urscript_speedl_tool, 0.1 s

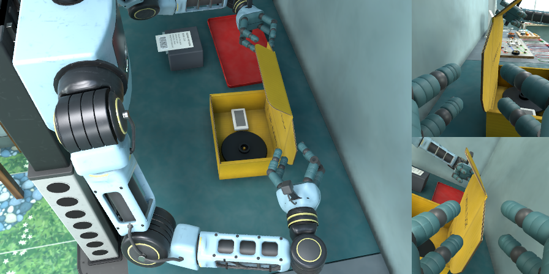R 183 777 477, -1 -1 100, 88 -47 1, 35, tips 19 -25 131, 19 26 131, -19 26 131, -19 -25 131. L 157 835 896, 31 0 -95, -95 1 -31, 34, tips 19 25 131, 19 -25 131, -19 -25 131, -19 25 131. Base. Camera 1022, -1 83 56, 100 1 0

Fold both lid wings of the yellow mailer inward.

speedl(in_tool([-0.085, -0.007, 0.004, -0.12, -0.06, 0.58]), a=5) # right
rq_move(175) # right
set_thumb([0.000, 0.000, 0.000]) # right
set_index([0.000, 0.000, 0.000]) # right
set_middle([0.000, 0.000, 0.000]) # right
set_ring([0.000, 0.000, 0.000]) # right
speedl(in_tool([0.000, 0.000, 0.000, 0.00, 0.00, 0.00]), a=5) # left
rq_move(176) # left
set_thumb([0.000, 0.000, 0.000]) # left
set_index([0.000, 0.000, 0.000]) # left
set_middle([0.000, 0.000, 0.000]) # left
set_ring([0.000, 0.000, 0.000]) # left
set_base([0.000, 0.000, 0.00])
